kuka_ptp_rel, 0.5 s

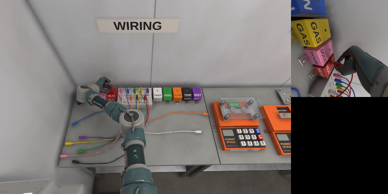R joints 73 -2 -92 52 20 -77 38, 720 15 72, 19 -67 -72, 97 26 2, 1, tips 15 35 124, 16 58 125, 6 44 66, -10 41 58, -21 40 53. Torso joints 687. Base. Camera 114 -176 910, 54 -2 -84, -2 -100 1

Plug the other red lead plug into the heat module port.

PTP_REL {A1 -0.15, A2 -1.48, A3 -1.11, A4 -1.73, A5 -1.01, A6 -0.67, A7 -0.51}
GRIP(0.5)
SET_middle({middle_x 0.1, middle_y 1.1, middle_z -1.4})
